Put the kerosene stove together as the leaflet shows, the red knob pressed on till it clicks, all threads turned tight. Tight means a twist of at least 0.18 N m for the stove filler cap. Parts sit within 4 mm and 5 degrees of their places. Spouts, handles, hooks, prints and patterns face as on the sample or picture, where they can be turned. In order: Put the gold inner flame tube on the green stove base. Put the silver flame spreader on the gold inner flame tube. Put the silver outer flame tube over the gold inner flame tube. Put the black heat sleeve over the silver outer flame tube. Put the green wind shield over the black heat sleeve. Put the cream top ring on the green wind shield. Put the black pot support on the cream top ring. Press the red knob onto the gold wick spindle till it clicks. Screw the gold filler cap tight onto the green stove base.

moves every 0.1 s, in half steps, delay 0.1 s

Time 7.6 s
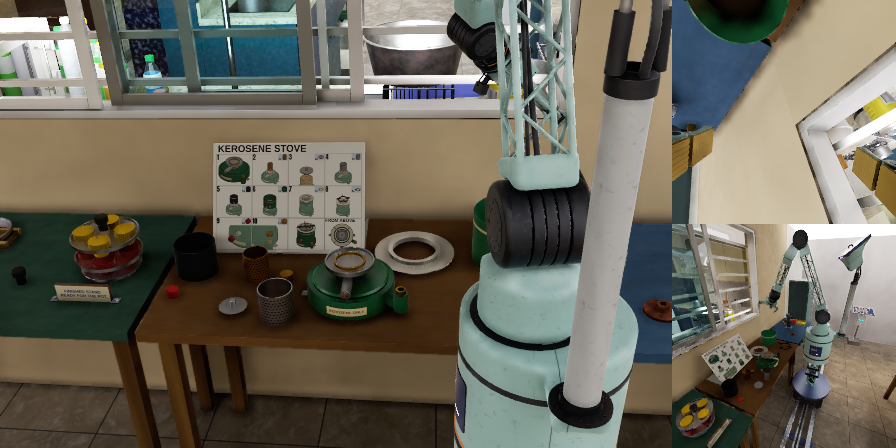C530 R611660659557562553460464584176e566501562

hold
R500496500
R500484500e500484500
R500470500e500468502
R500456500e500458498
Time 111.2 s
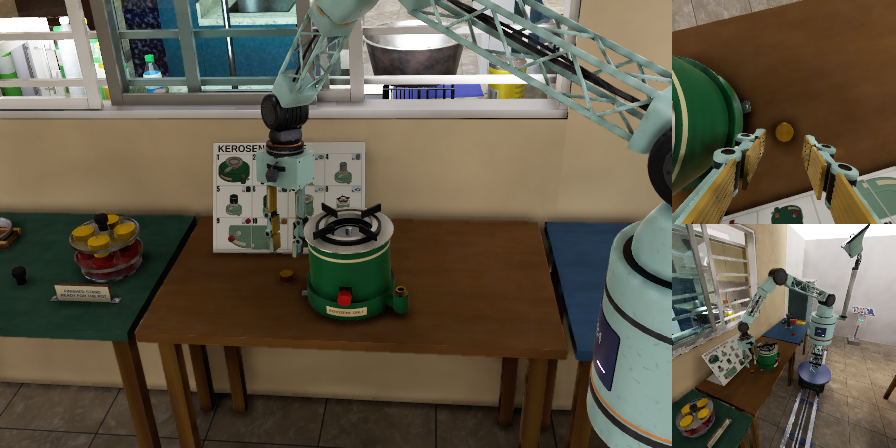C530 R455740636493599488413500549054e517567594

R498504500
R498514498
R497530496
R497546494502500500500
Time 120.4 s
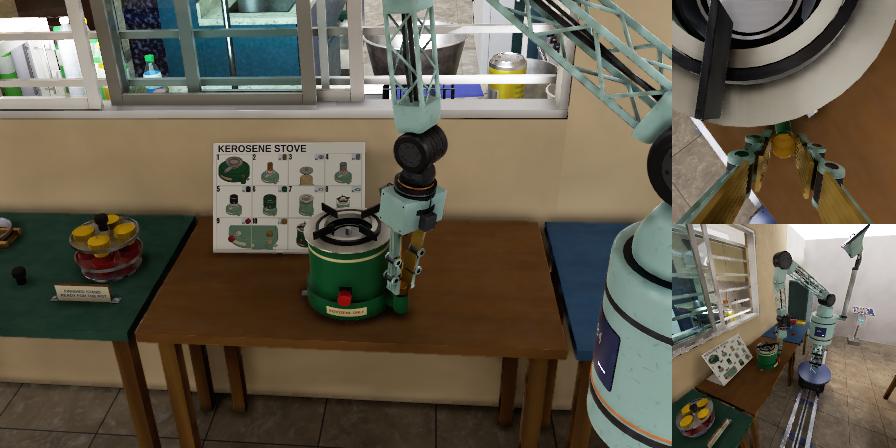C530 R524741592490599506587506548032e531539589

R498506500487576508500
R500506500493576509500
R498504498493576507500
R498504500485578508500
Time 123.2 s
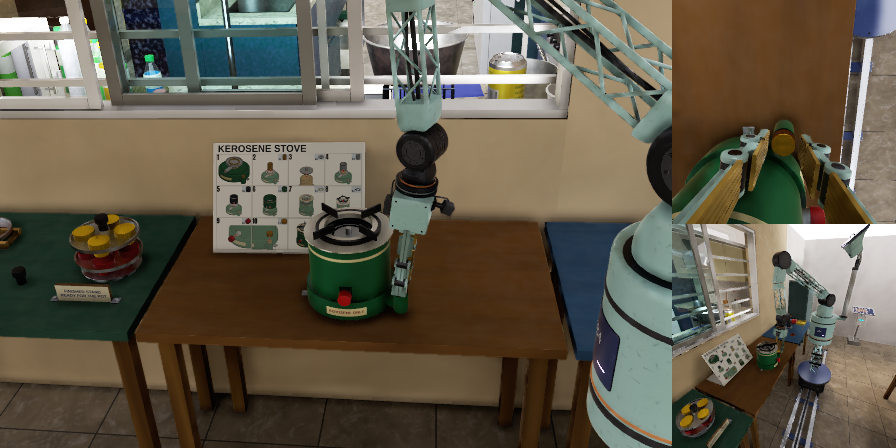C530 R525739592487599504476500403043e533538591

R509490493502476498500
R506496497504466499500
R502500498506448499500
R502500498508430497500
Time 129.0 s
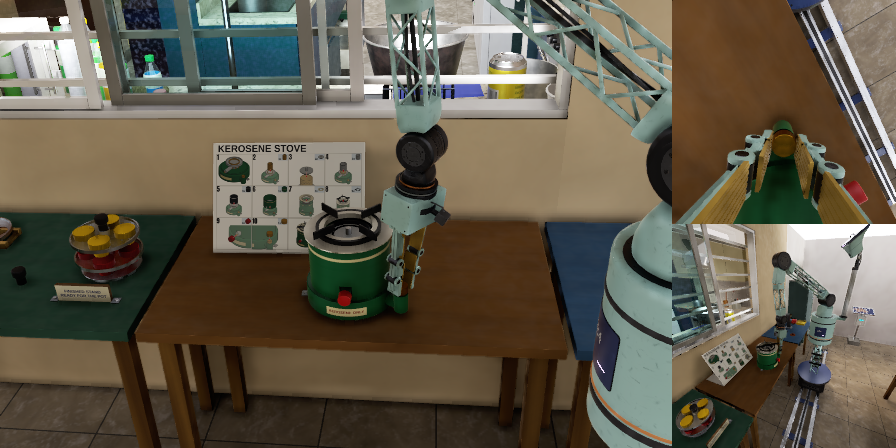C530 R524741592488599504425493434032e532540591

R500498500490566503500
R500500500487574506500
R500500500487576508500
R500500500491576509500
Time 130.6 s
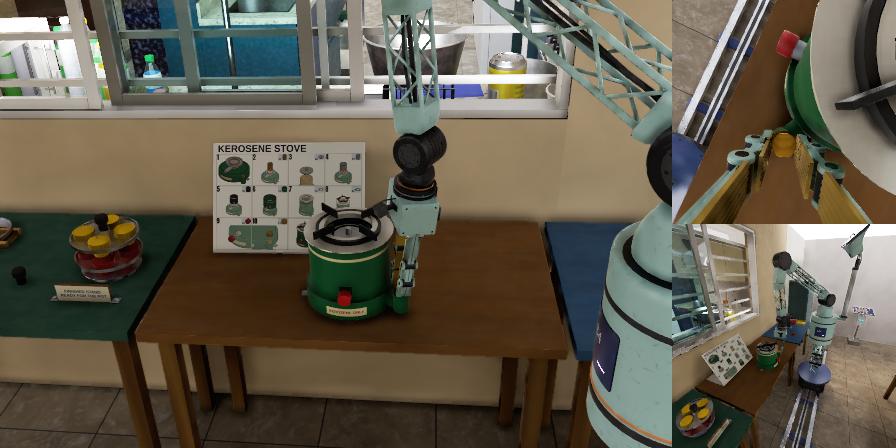C530 R524741592489599504498496600032e532540591

R498500500489574505500
R498500500486576502500
R498500500485576504500
R500502500489574507500
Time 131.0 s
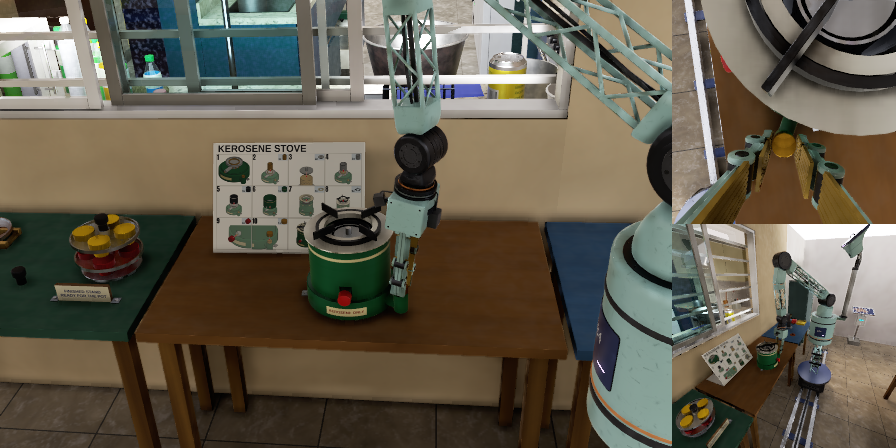C530 R524741592489599504553502585032e531539590

R500502500491574507500
R498502500487576506500
R498502500485574508500
R500502500491574511500
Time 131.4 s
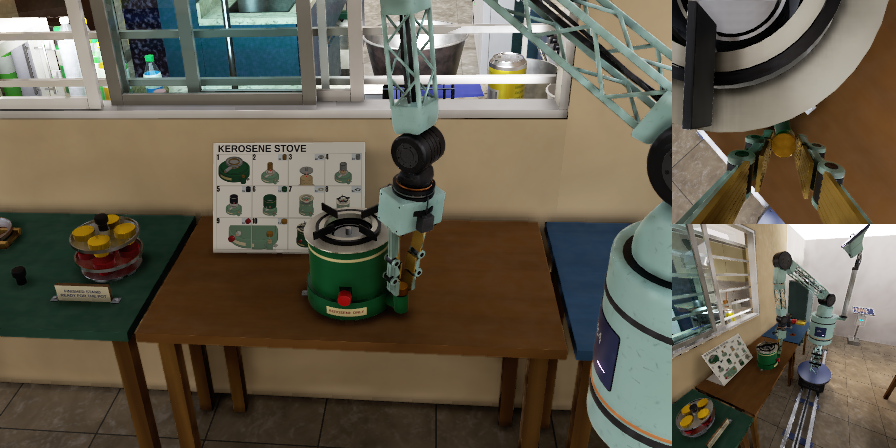C530 R524741592491600503591507541032e531539590

R500502500493576509500
R500502500489576509500
R498502500487576510500
R500502500491576509500
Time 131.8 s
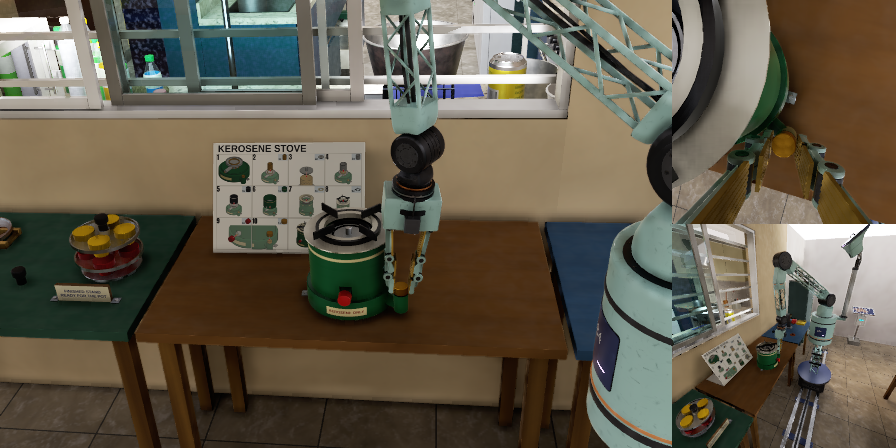C530 R524742592489599502598511485032e533539592

R498500500498576504500
R498500500491576505500
R498500500487578508500
R500500500489574507500
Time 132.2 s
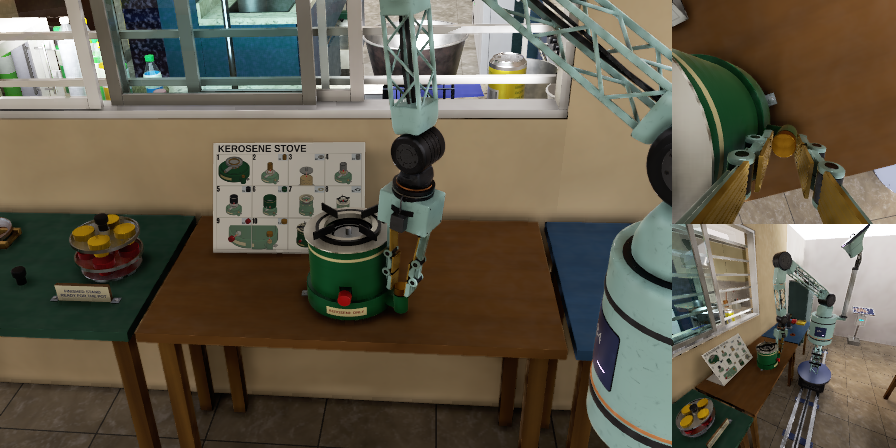C530 R524742592489599502573510432032e533540592

R500500500496576501500
R498500500492576503500
R498500500487574506500
R498502500487574506500
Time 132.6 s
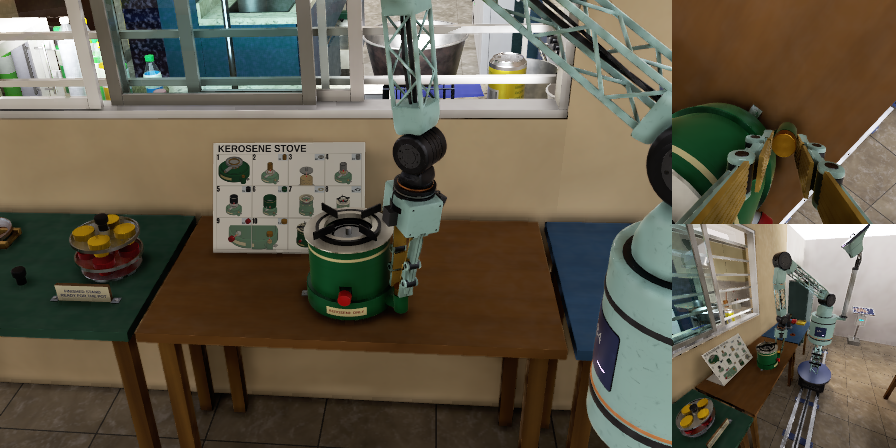C530 R524742592488599504524507403032e532540592

R500502500490572501500
R500500500492554499500
R498500500492532501500
R498500500496514503500
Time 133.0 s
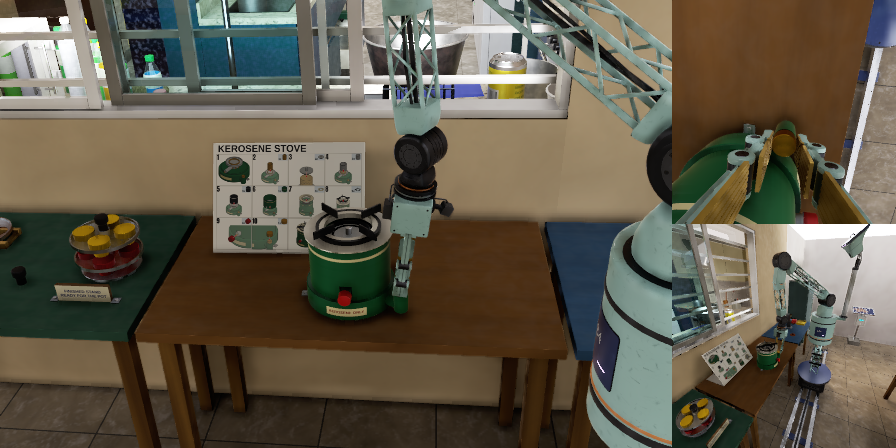C530 R524742592489599504478502402032e531540591

hold
hold
R500502500498500502511
hold
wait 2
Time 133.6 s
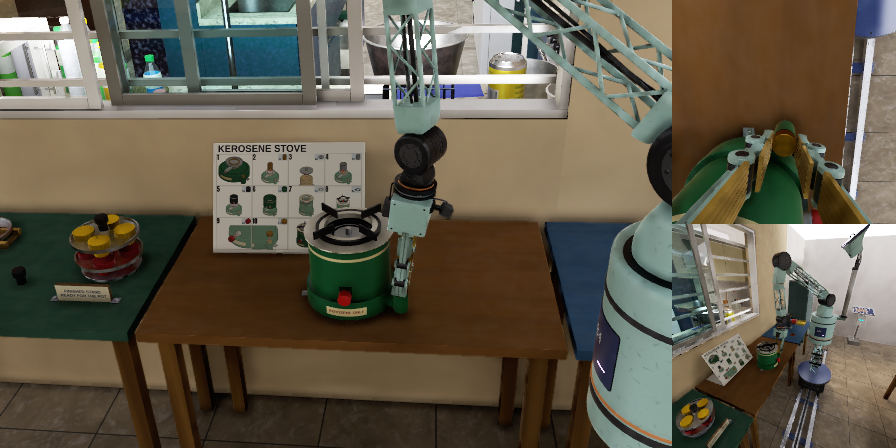C530 R524742592488599504474501403032e532540591

hold
R500500500
R500496498
R502492498
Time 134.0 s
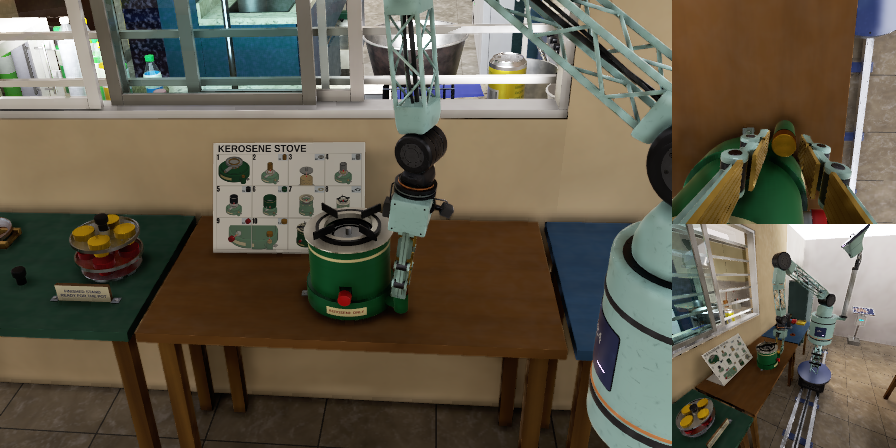C530 R524742592488599503474500403043e532540591

R506490497500496500500
R511486493502490500500
R511488491502482500500
R509492493502472498500
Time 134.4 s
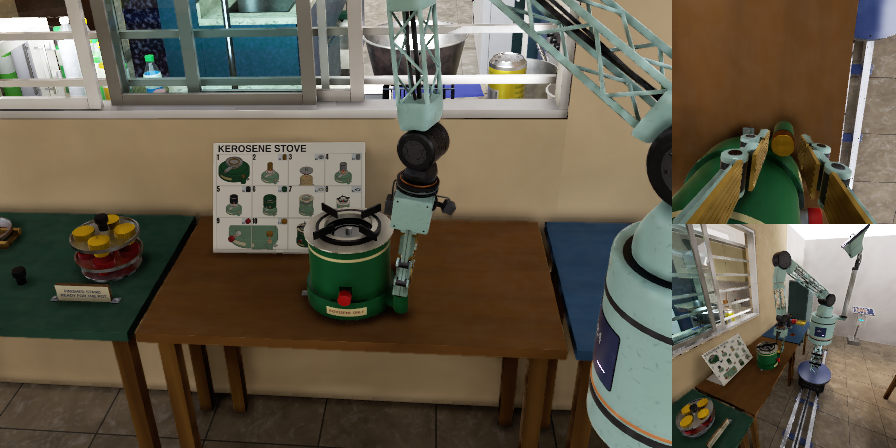C530 R525739591487599504480501402043e534537591

R504498497504456499500
R500500498508438497500
R500500500510426497500
R500500500508424497500
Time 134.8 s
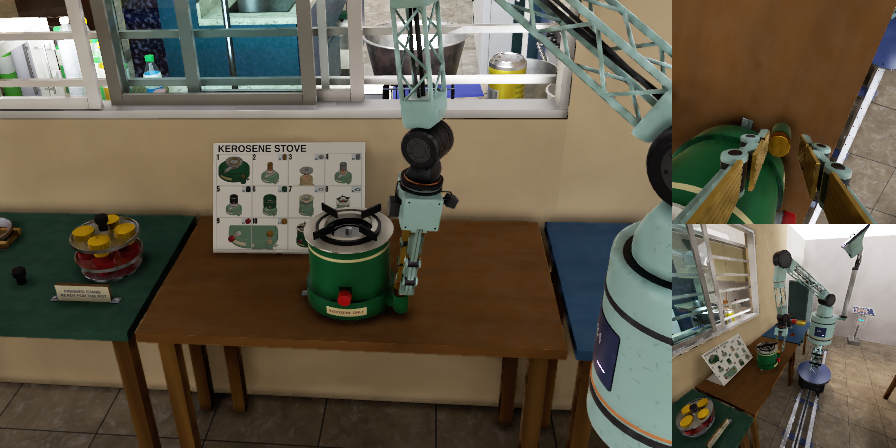C530 R526738591487599504518506402043e534537591

R502500500508424497500
R500500500510424497500
R500500500510422497500
R500500500510424497500
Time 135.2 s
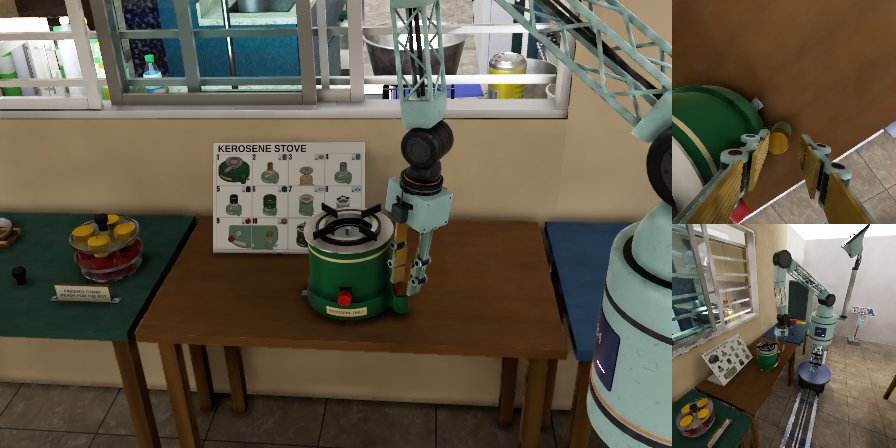C530 R526738591487599503570511429043e534537591

R500500500510424497500
R500500500510424497500
R500500500508422497500
R500500500508422497500
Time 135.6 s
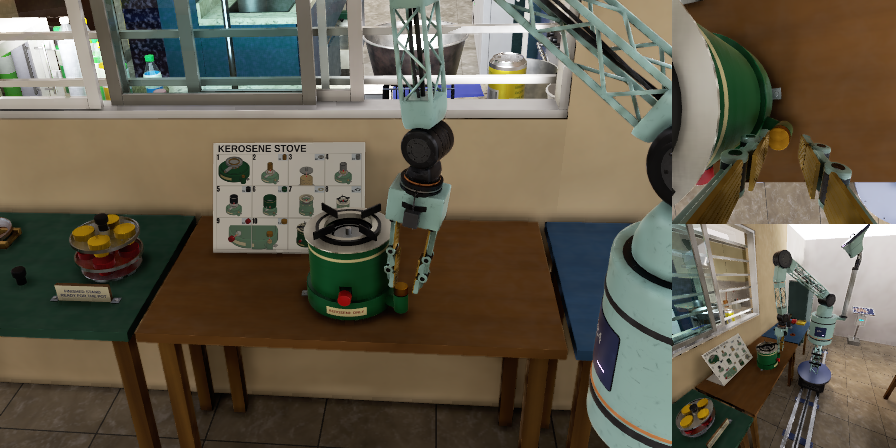C530 R526738591487599503597513481043e534537591

R500500500510424497500
R500500500510424497500
R500500500510424497500
R500500500510424497500
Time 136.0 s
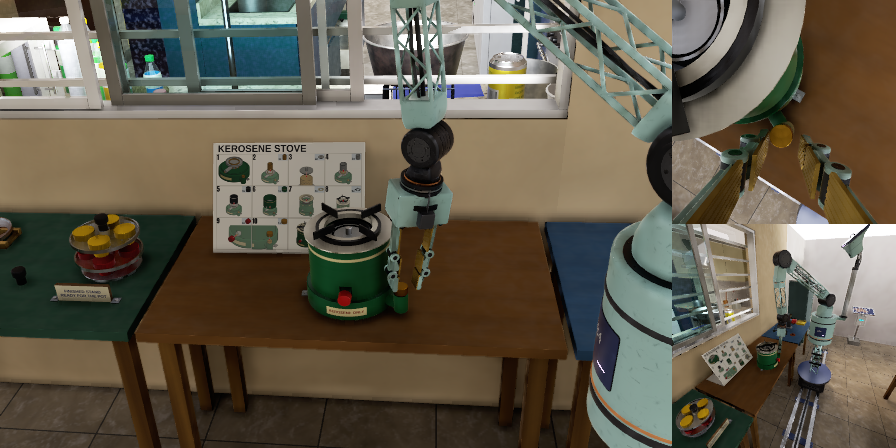C530 R526738591487599503591510540043e534537591

R500500500510422497500
R500500500510422497500
R500502500510424497500
R500500500508424497500
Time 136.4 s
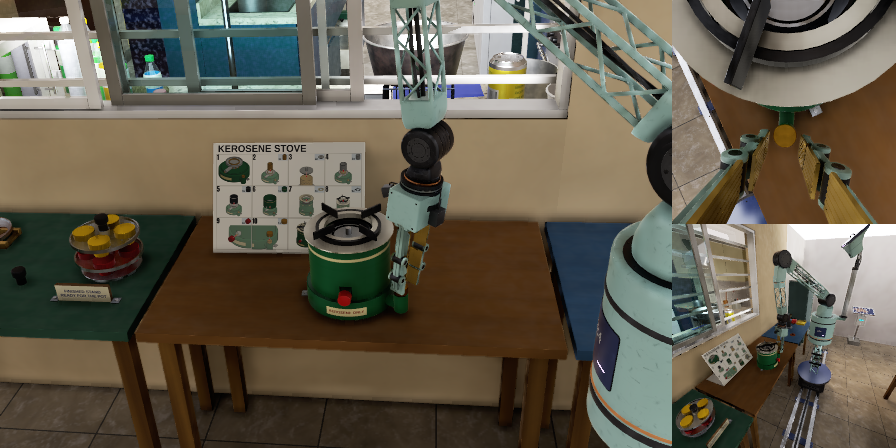C530 R526738591487599503553504585043e534537591

R500500500508424497500
R500500500510424497500
R500500500510424497500
R500500500510424497500
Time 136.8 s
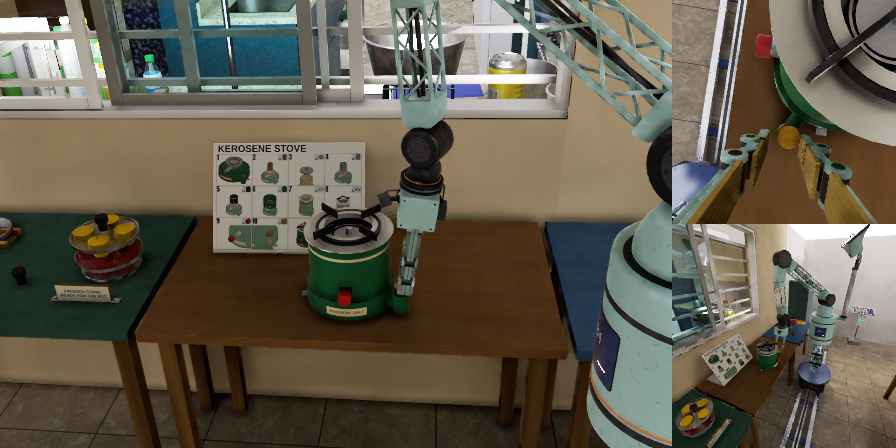C530 R526739591487599503497497600043e534537591

R500500500510422497500
R500500500510422497500
R500500500510424497500
R500500500510424497500
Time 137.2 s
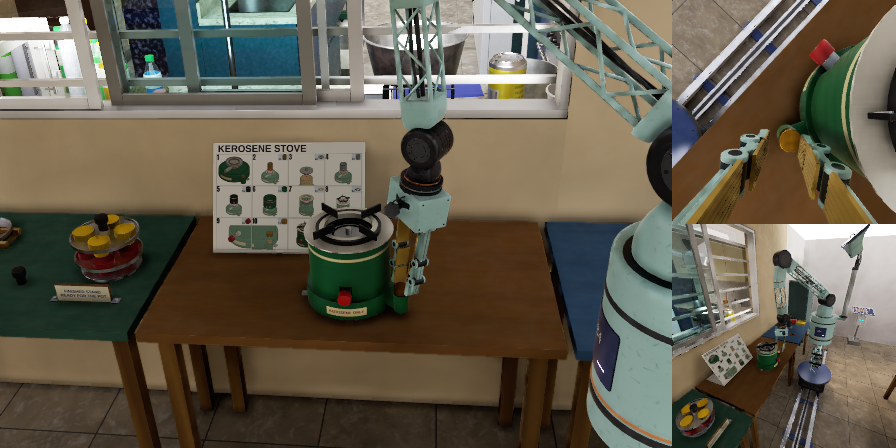C530 R526739591487599503442490581043e534537591

R500500500510422497500
R500500500510424497500
R500500500508424497500
R500500500508424497500
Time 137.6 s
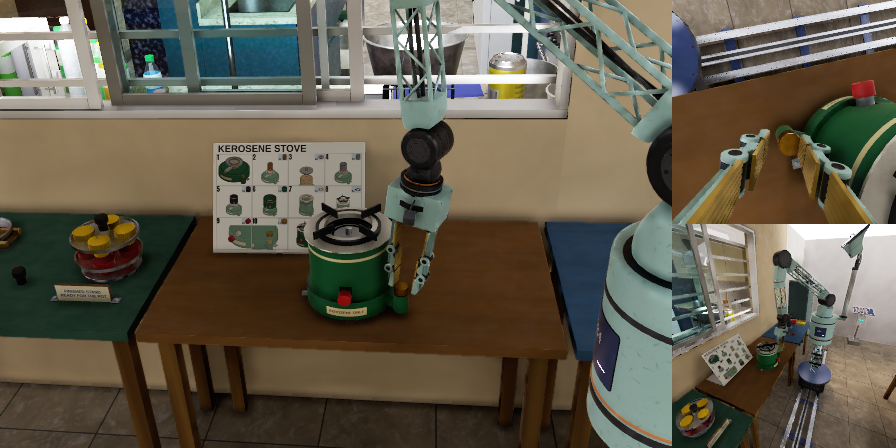C530 R526739591487599503407487534043e534537591

R500500500510424497500
R500500500510422497500
R500500500510422497500
R500500500510424497500
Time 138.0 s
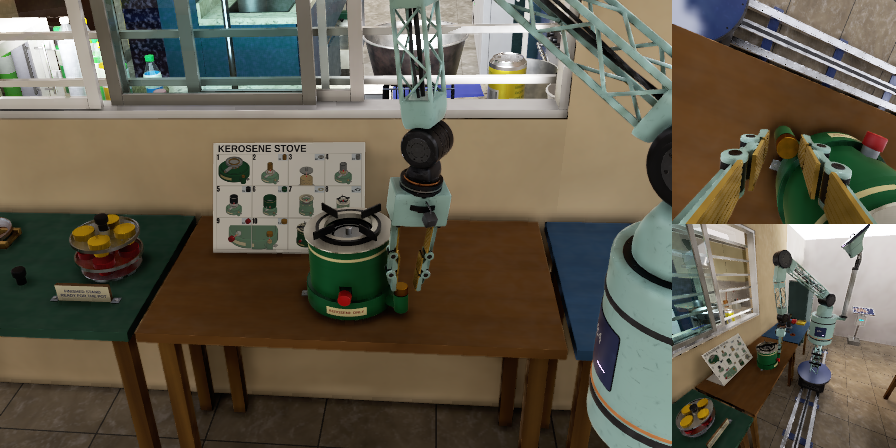C530 R526739591488599503404489475043e534537591

R498500500508434497500
R496502501506450499500
R493506505504466499500
R491512507502478498500
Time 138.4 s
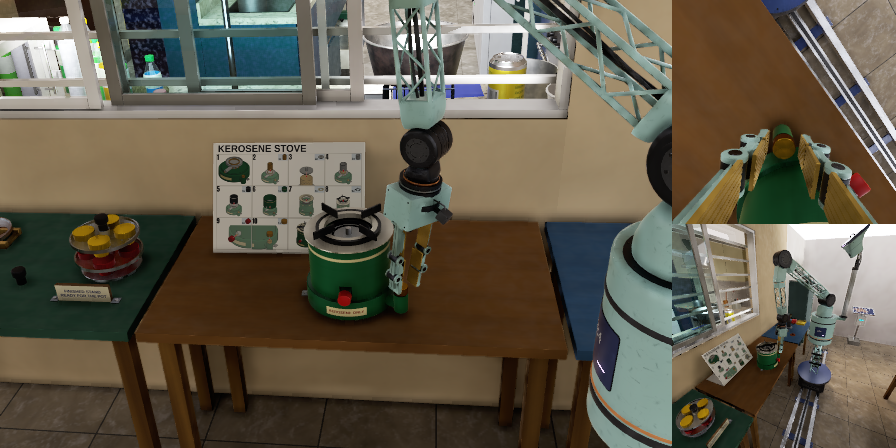C530 R526739591487599503425493435043e533537591

R491514507502488500500
R493512505
R496506503
hold
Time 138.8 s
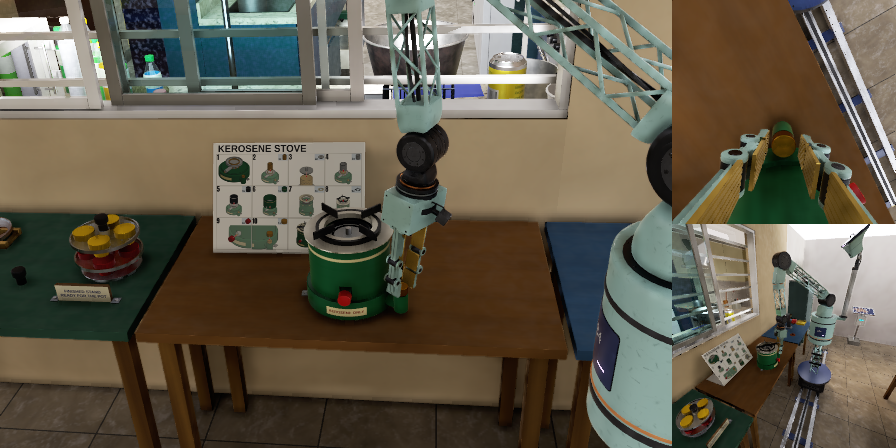C530 R524741592487599503430494429043e532540592

hold
R500500500500500500479
hold
hold
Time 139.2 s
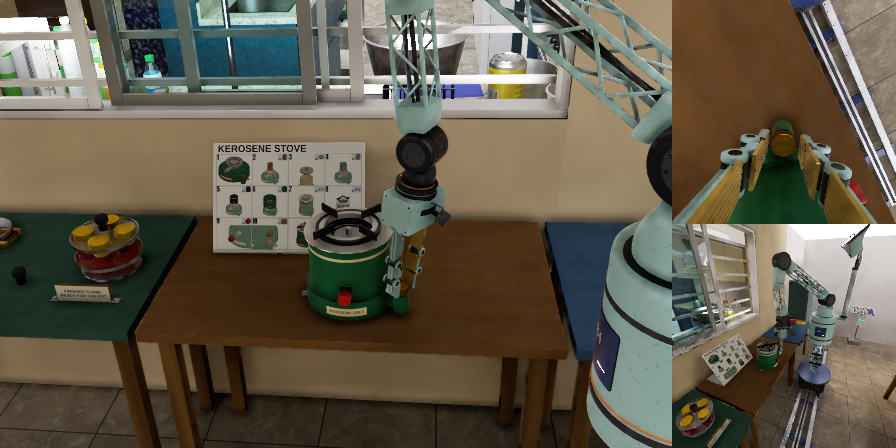C530 R524742592487599503430494429040e532540592

hold
hold
hold
hold
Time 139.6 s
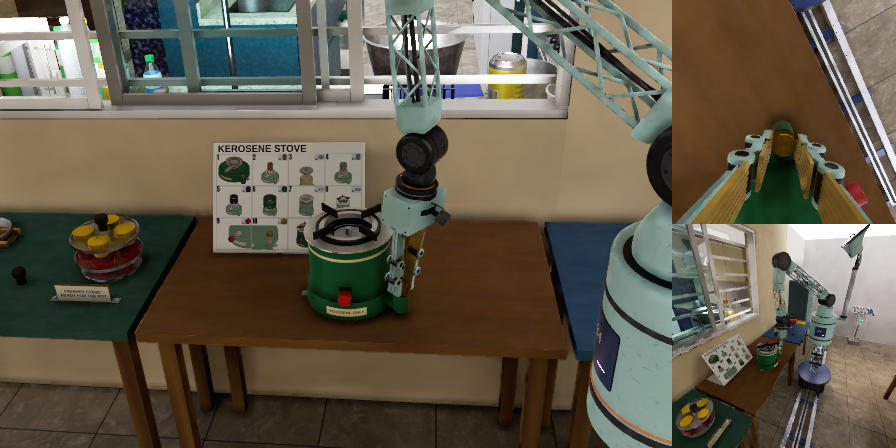C530 R524742592487599503430494429032e532540592

hold
R500500500498514500500
R500500500496530501500
R500500498494552503500
R498500500490570503500
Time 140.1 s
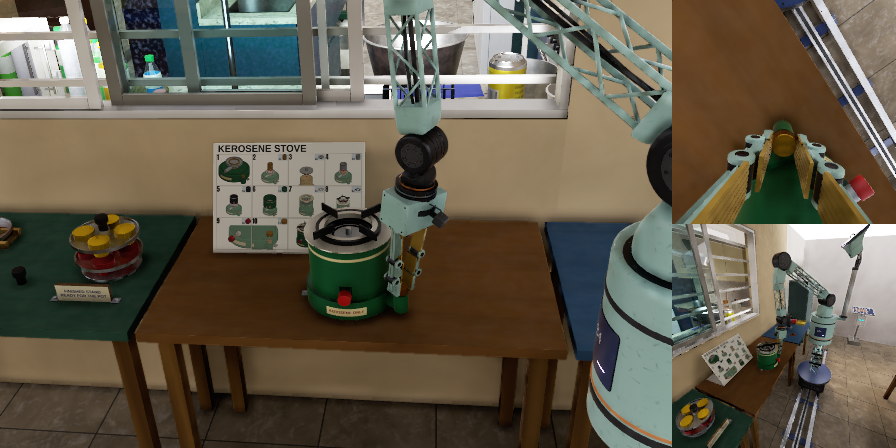C530 R524742592489599505416493446032e531540590

R498500500485576506500
R500500500485578508500
R500500500493578509500
R500500498497580508500
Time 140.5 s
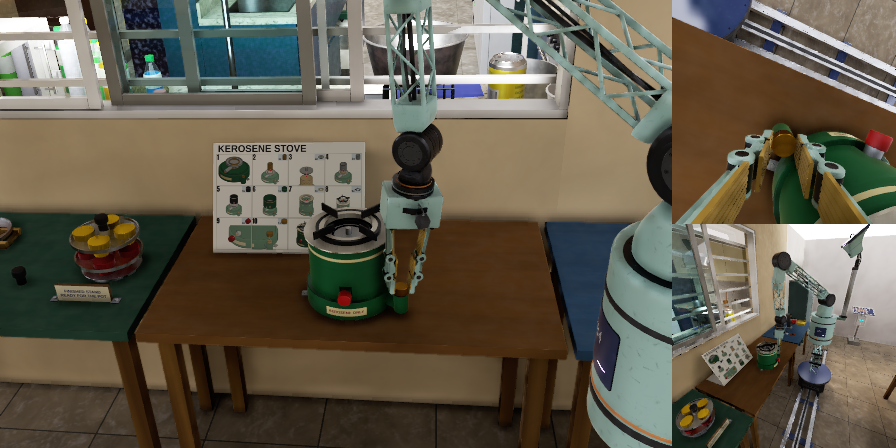C530 R524742592490599505401490503032e531540590

R498500498489580509500
R500500500485584510500
R500500500491578507500
R500500500496578503500
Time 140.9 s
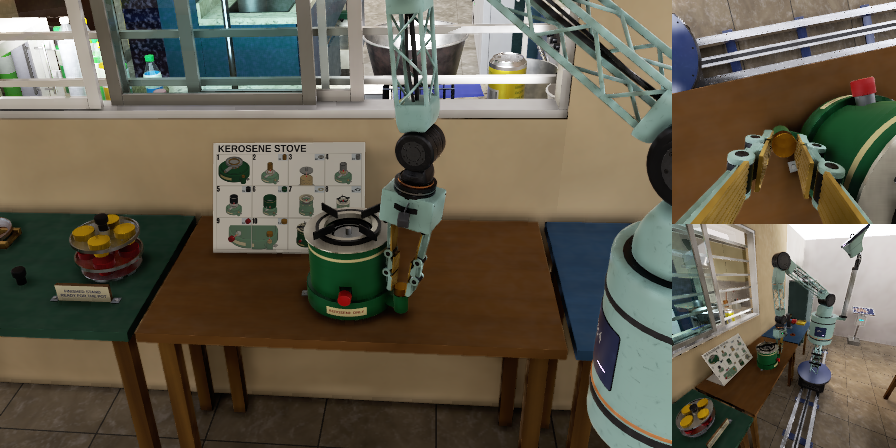C530 R524742592488599503421489560032e532540592

R498500500491578505500
R498500500485578508500
R498500500489578507500
R500500500494578501500
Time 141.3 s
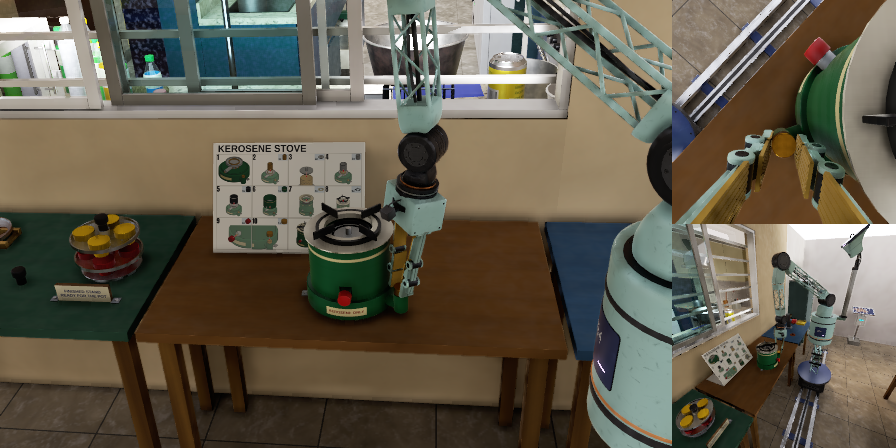C530 R524742592486599504468492595032e533540592

R498500500490578501500
R498500500485578504500
R498500500485578504500
R500500500487578504500
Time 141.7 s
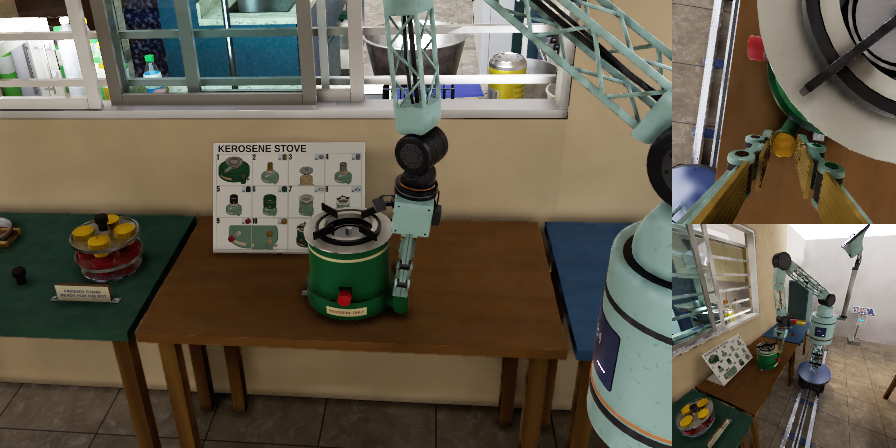C530 R524742592488599504528499596032e532540591

R500500500489578505500
R500500500487578506500
R498500500485578506500
R500502500487578506500
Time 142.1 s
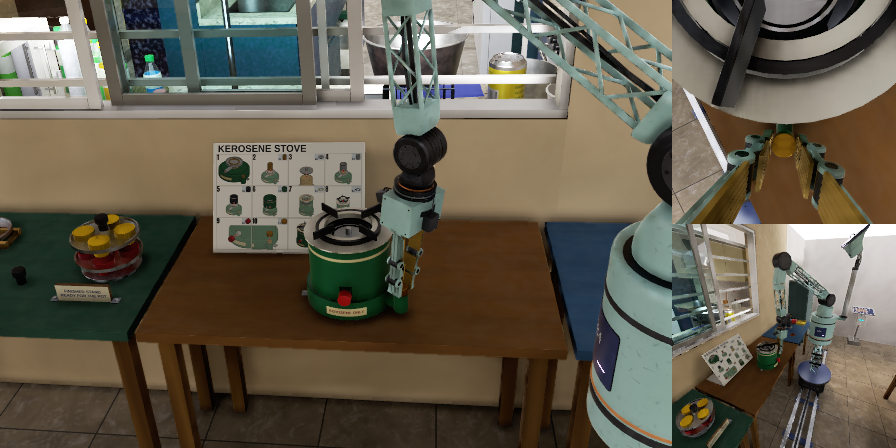C530 R524742592490599504577506563032e531540591

R500502500489578507500
R500502500489578509500
R500502500487578510500
R500502500493580509500
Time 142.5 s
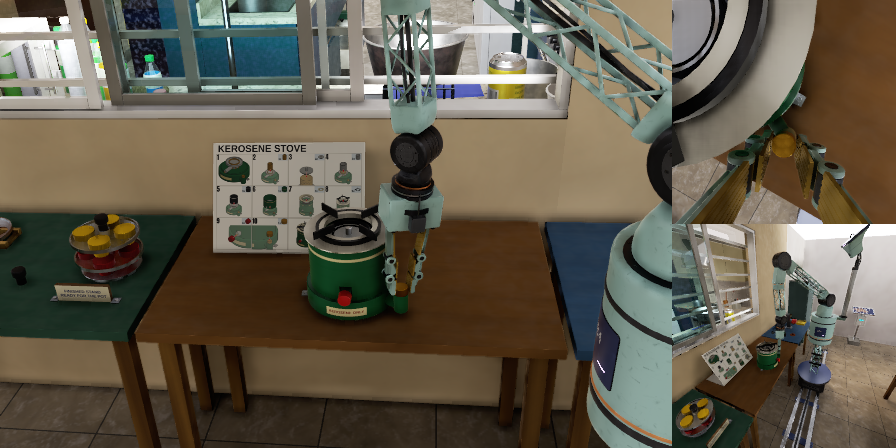C530 R524742592490599502599510508032e532540591

R500500500495580507500
R498500500489578509500
R498500500487580510500
R500500500493578507500
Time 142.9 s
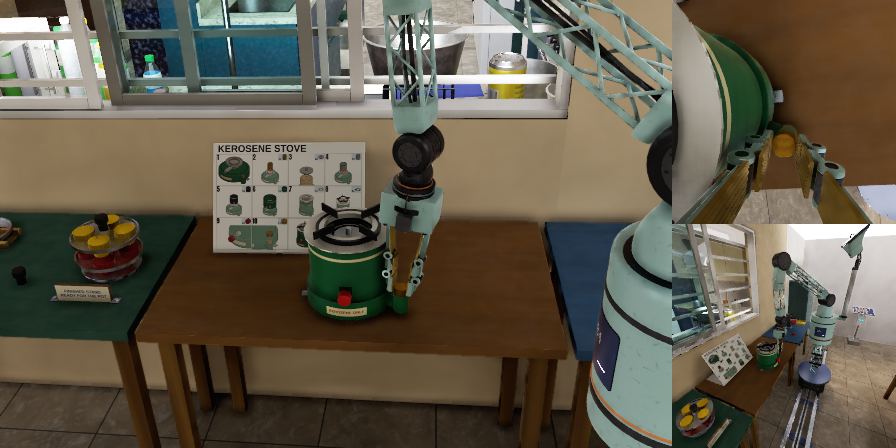C530 R524742592488599500586510450032e533540593

R498500498498578504500
R498500500489580505500
R498500500487580508500
R498500500489578505500
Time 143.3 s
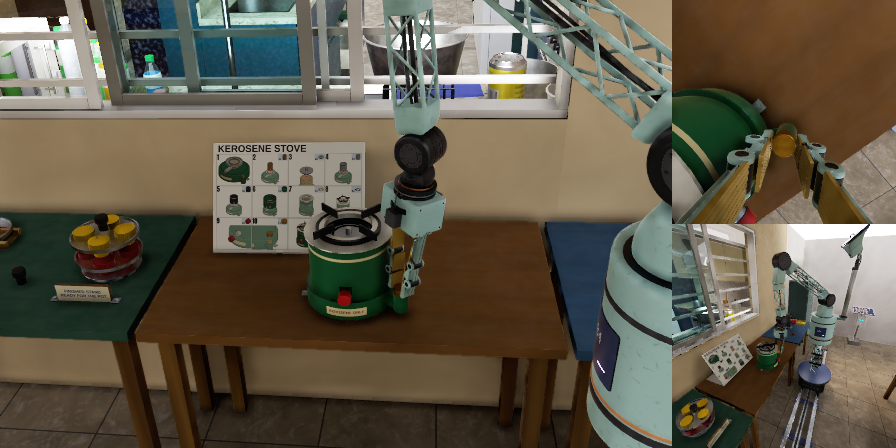C530 R524742592487599502542507410032e533540593

R498500500494578501500
R498500500490576503500
R498500500489560505500
R498500500492542503500
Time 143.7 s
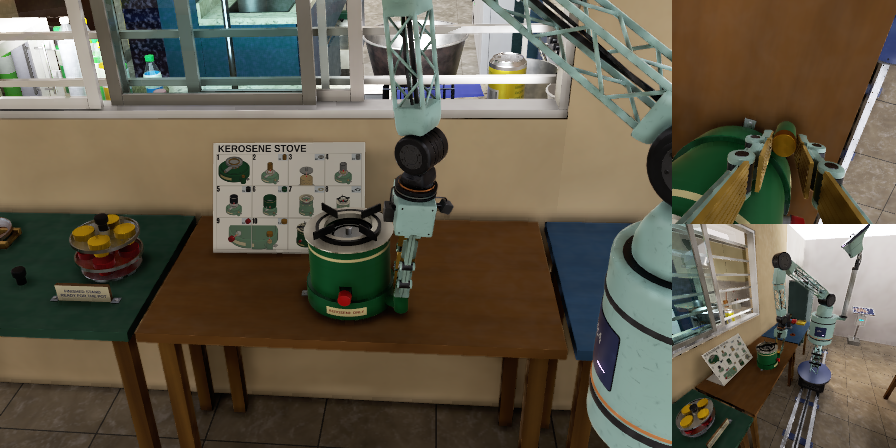C530 R524742592488599504492503400032e532540592

R500502500496530501500
R500500500499524504500
R500500500498518502500
R500500500496512499500
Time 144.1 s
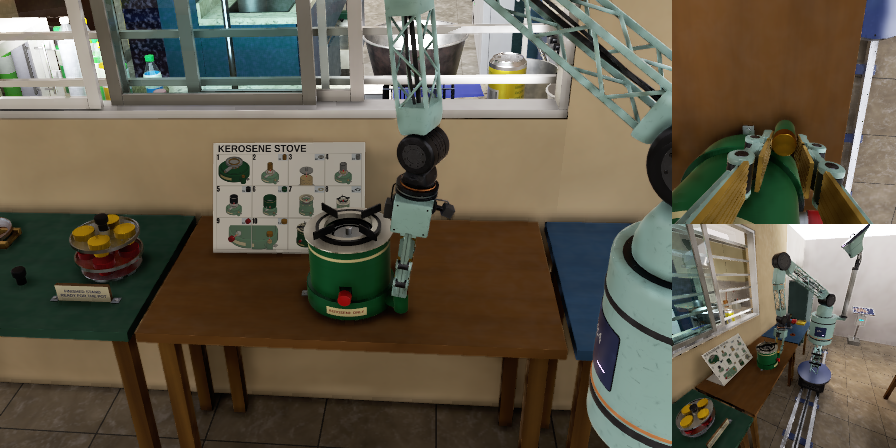C530 R524742592487599503477500403032e532540592

R500500500500508500500
hold
hold
hold
